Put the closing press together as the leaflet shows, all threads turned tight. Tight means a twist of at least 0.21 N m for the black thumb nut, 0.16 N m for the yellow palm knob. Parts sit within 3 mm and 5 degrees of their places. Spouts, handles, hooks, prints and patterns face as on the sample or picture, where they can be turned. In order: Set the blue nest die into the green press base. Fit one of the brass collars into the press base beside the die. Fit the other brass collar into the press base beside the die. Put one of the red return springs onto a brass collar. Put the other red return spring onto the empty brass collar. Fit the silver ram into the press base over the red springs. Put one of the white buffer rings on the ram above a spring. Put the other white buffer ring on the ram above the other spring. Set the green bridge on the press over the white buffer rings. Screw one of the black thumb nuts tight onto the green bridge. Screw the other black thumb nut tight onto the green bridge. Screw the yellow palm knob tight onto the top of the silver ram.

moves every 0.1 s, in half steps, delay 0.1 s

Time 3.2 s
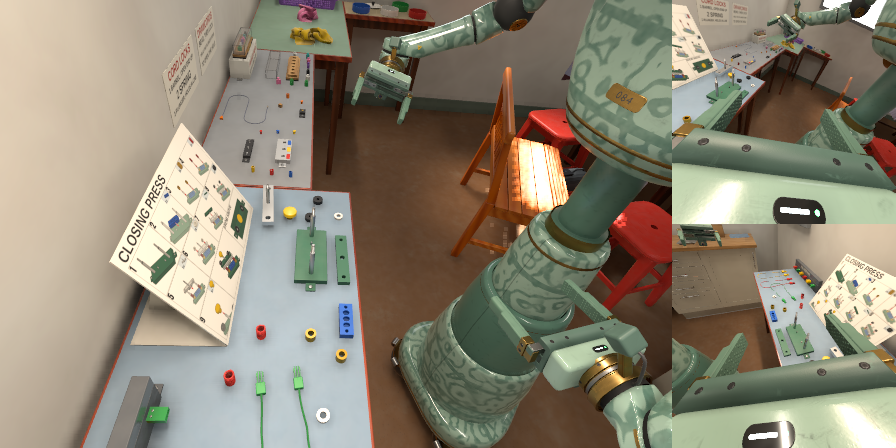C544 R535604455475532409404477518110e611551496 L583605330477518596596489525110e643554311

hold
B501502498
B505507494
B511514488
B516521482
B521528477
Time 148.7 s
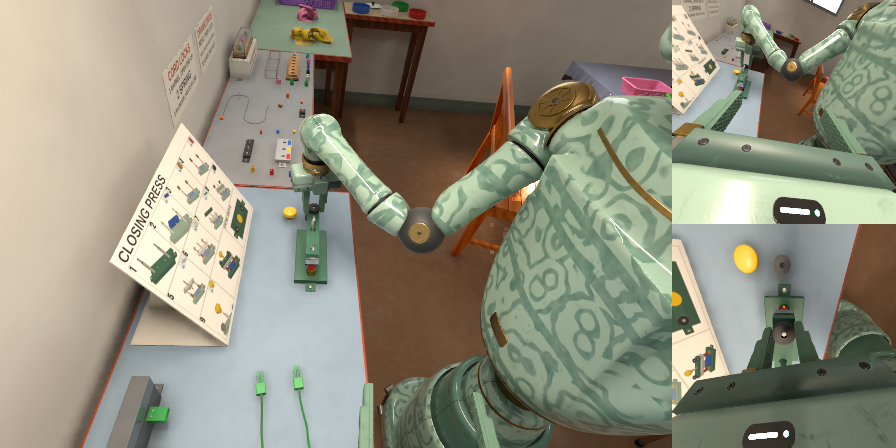C544 R501656421499600500600501510029e554623378 L535605292510518598599489492110e593628228

R503500499498604499500
R503500499498604499500
R503500499498604499500
R503500499498604499500
R503500499498602499500
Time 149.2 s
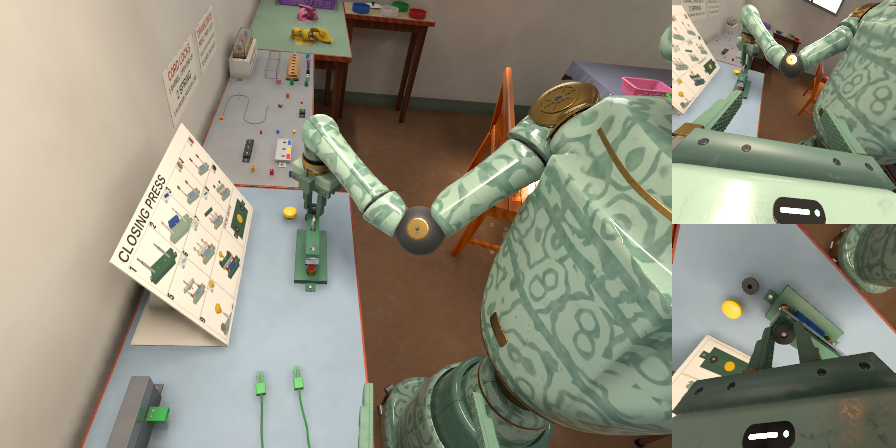C544 R501656421499600500567501426029e551617371 L535605292510518598599489492110e593628228

R503500499498602499500
R503500499498602499500e488478485
R503500499498602499500e493488493
R503500499498590499500e497494498
R503500499498564499500
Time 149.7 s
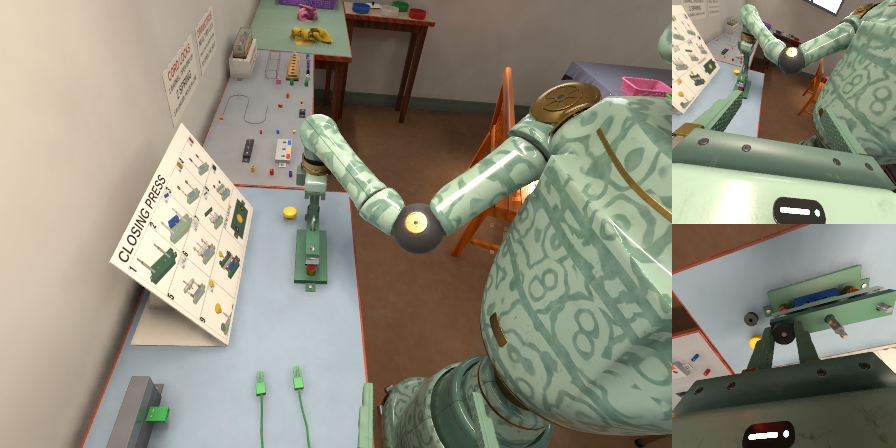C544 R501656421499600500484500401029e549613368 L535605292510518598599489492110e593628227

R502500501498544499500e499498502
R502500501498536499500
R502500501498536499500e501502503
R502500501498536499500
R502500501498536499500e499502502
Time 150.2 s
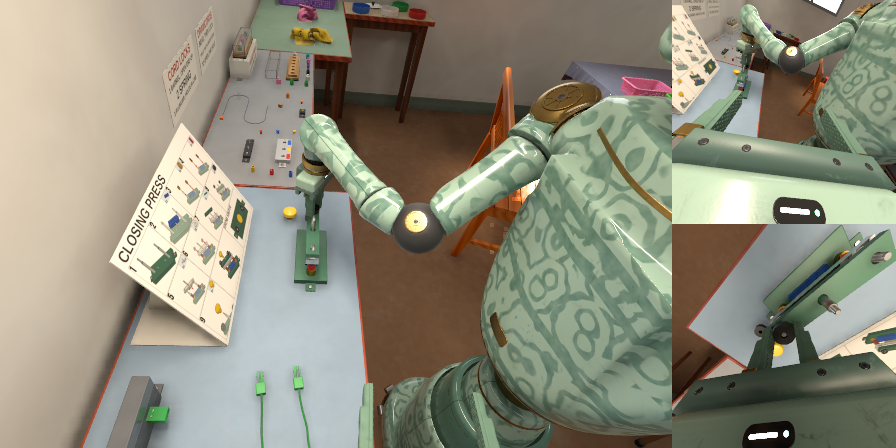C544 R501656421499600500450500413029e548613368 L535605292510518598599489492110e593628228

R502500501500536500500
R502500501500536500500e502502501
R502500501500534500500
R502500501500534500500e502502501
R502500501500536500500
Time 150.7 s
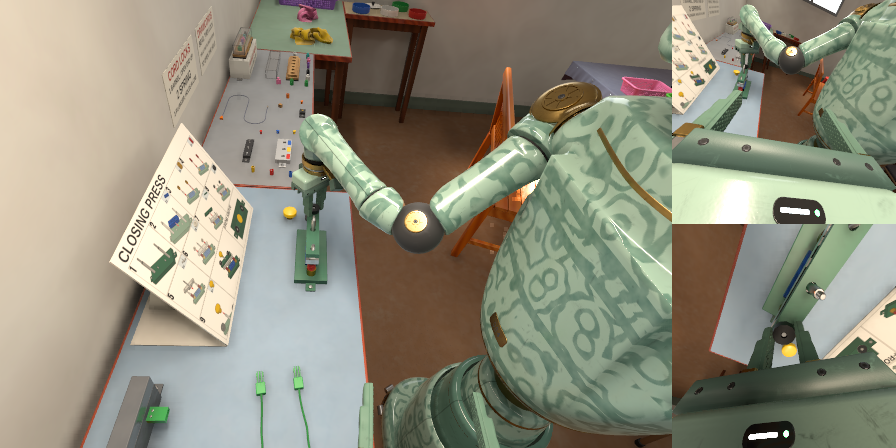C544 R501656421499600500425499434029e548613368 L535605292510518598599489492110e593628227

R502500501500536500500e502502501
R502500501500536500500
R502500501500536500500e502502501
R502500501500498500500e500500500
hold
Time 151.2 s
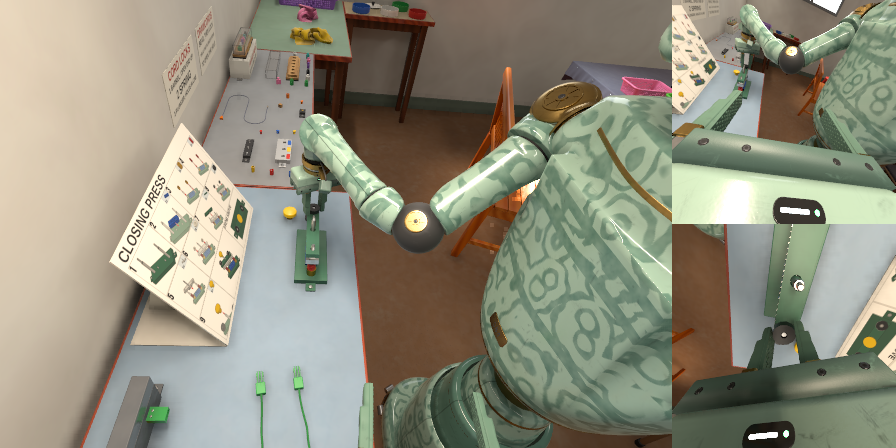C544 R501656421499600500412499453029e548612368 L535605292510518598599489492110e593628228

hold
hold
hold
R502500501500508500500
R502500501500518500500e502504501
R502500501500526500500
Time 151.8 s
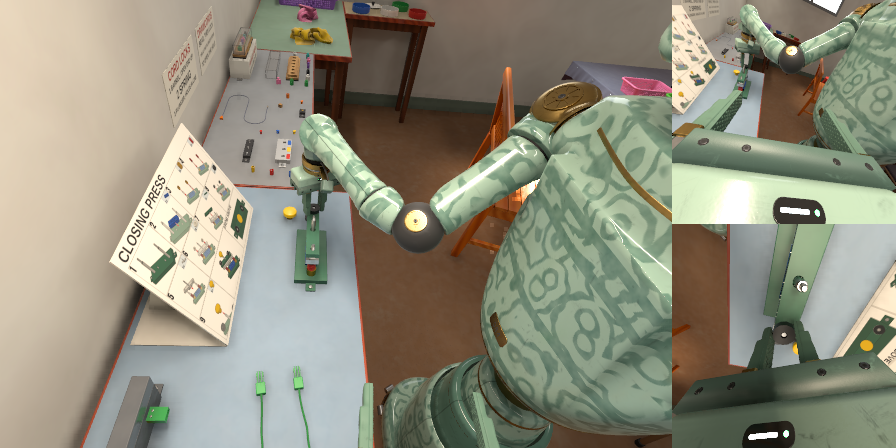C544 R501656421499600500411499454029e548612368 L535605292510518598599489492110e593628228

R502500501500526500500e502502501
hold
R502498501500506500500
hold
hold
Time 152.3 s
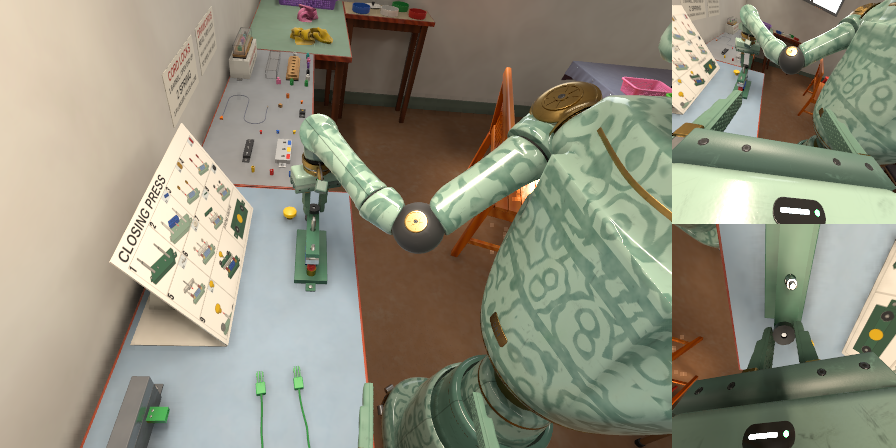C544 R501656421499600499407499464028e548613368 L535605292510518598599489492110e593628228

R502498501500506500500
R502498501500512500500
R502498501500516500500e502502501
R502498501500514500500
R502500501500508500500
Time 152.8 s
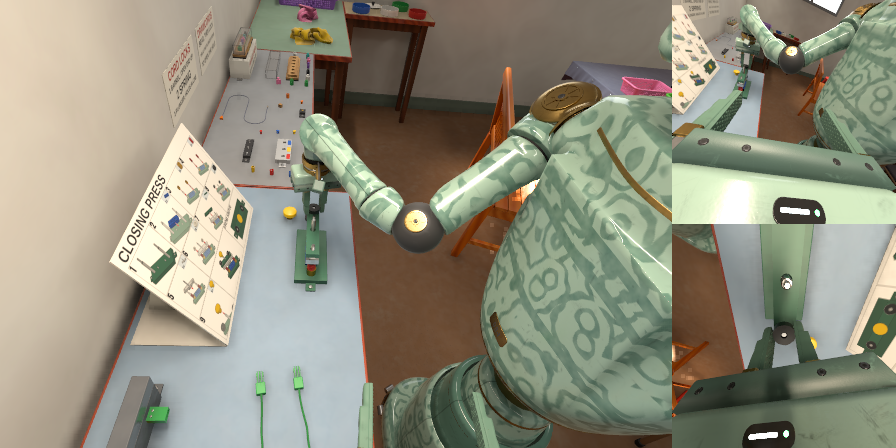C544 R500656421499600499404499473028e549613368 L535605292510518598599489492110e593628228

hold
hold
R502500501500508500504
R502500501500514500500
R502500501500518500500e502504501
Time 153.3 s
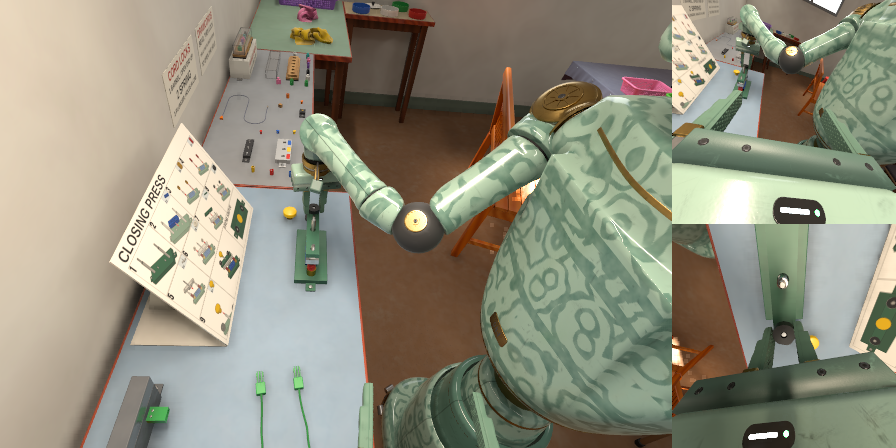C544 R500656421499600499402499478027e548612368 L535605292510518598599489492110e593628228

R502500501500518500500
R502500501501514498500
hold
hold
R502498501500502500513
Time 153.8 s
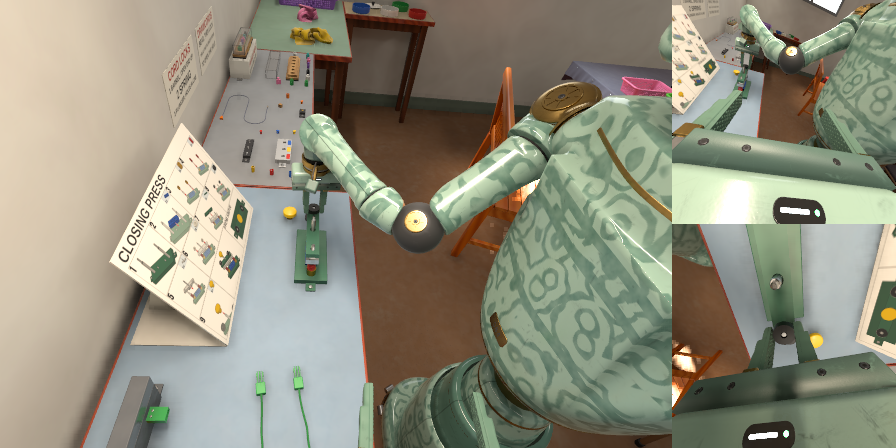C544 R500656421499600500401499486027e548613368 L535605292510518598599489492110e593628228

hold
hold
hold
hold
R500490500
R500480500e497496501
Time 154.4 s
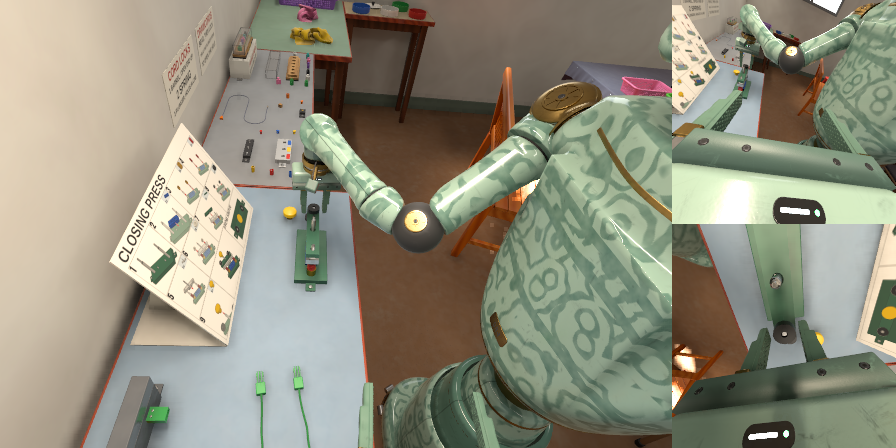C544 R501655421499600500401499487040e548612368 L535605292510518598599489492110e593628228

R500470500e496494500
R500468500e493492500
R500472500500496500500e493490500
R501478503500490500500
R500480507500480500500
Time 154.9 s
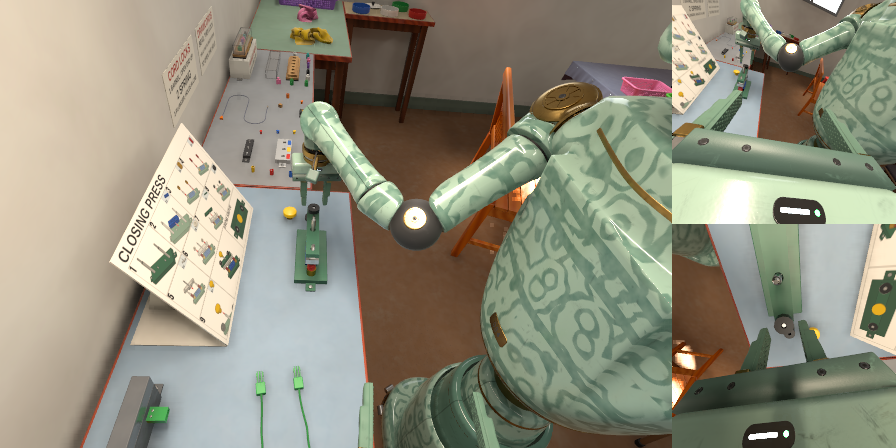C544 R501648421499600500401499484040e547610368 L535605292510518598599489492110e593628228

R500480512500472500500
R499484513500466500500
R499486513500462500500
R500488514500460500500
R499490516500460500507
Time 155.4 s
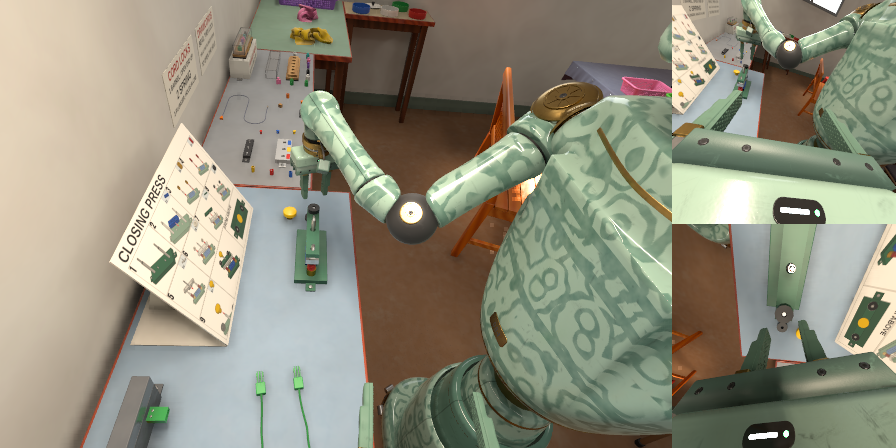C544 R500644424499600500411499454040e545610371 L535605292510518598599489492110e593628228

R498494518500460500500
R498496518500460500500
R500500519500460500500
R499502516500460500500
R499504516500462500500
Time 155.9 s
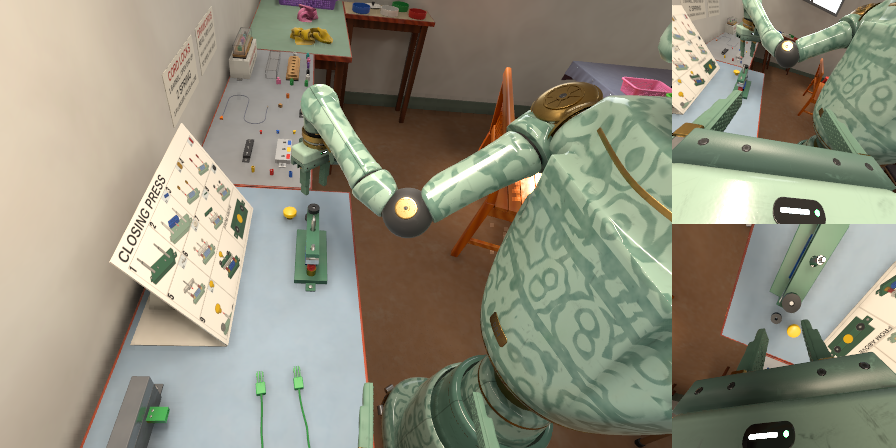C544 R500644429499600500433500426047e544611377 L535605292510518598599489492110e593628228

R499506516500462500500e504516527
R499508516500460500500
R501510517500460500500
R500512514500460500500
R499512513500460500500
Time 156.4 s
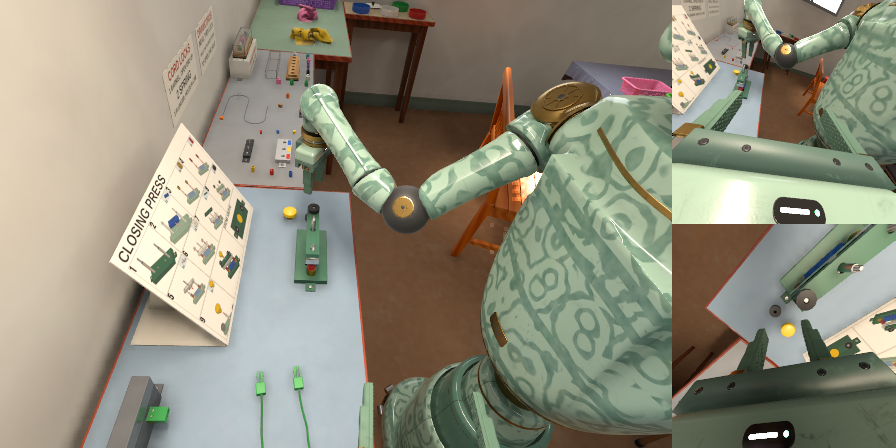C544 R499646433500600500464500407047e546615383 L535605292510518598599489492110e593628228

R499510513500462500500
R501512513500462500500
R501514513500460500500
R500514512499460502500
R500514512499460502500
